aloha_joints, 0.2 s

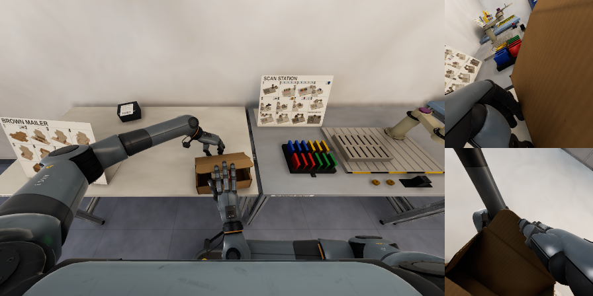R joints 13 37 -88 106 -86 -84 111, 368 1 137, 87 10 -48, 47 6 88, 32, tips 58 103 74, 34 146 92, 6 156 98, -22 146 94. L joints 55 43 -66 82 104 -50 -45, 568 39 74, -12 -11 -99, -18 98 -9, 30, tips 17 -23 124, 26 -70 124, 6 -70 124, -15 -70 121. Torso joints 724. Base. Head 0 51. Camera 124 0 673, 63 0 -78, 0 -100 0
[0.955, 0.742, -1.151, 1.435, 1.823, -0.870, -0.781, 0.31, 0.017, -0.023, 0.124, 0.026, -0.070, 0.124, 0.006, -0.070, 0.124, -0.015, -0.070, 0.121, 0.234, 0.650, -1.536, 1.857, -1.506, -1.467, 1.945, 0.33, 0.058, 0.103, 0.074, 0.034, 0.146, 0.092, 0.006, 0.156, 0.098, -0.022, 0.146, 0.094, 0.724, 0.000, 0.000, 0.000, 0.002, 0.894]

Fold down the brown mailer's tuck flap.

[0.954, 0.739, -1.150, 1.433, 1.828, -0.876, -0.787, 0.31, 0.016, -0.023, 0.124, 0.026, -0.070, 0.124, 0.006, -0.070, 0.124, -0.015, -0.070, 0.121, 0.237, 0.627, -1.538, 1.766, -1.527, -1.471, 2.013, 0.17, 0.059, 0.104, 0.074, 0.033, 0.141, 0.098, 0.006, 0.153, 0.102, -0.022, 0.142, 0.099, 0.723, 0.000, 0.000, 0.000, -0.001, 0.894]
